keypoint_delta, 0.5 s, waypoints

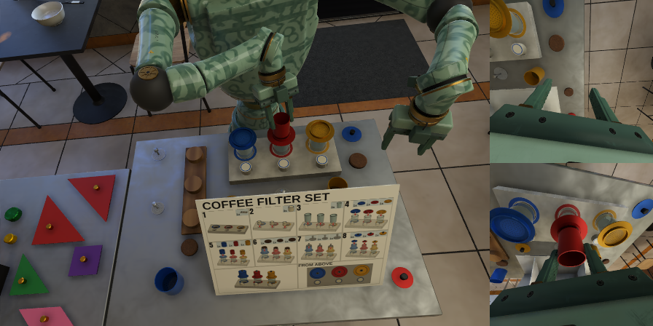R 42 674 542, 15 93 -34, 91 0 41, 47. L 328 641 414, 0 100 1, 97 1 -24, 72. Base. Camera 838, -8 85 52, 100 9 0

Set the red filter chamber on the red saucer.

R500513500505500502494500497 L500500500 B500500500
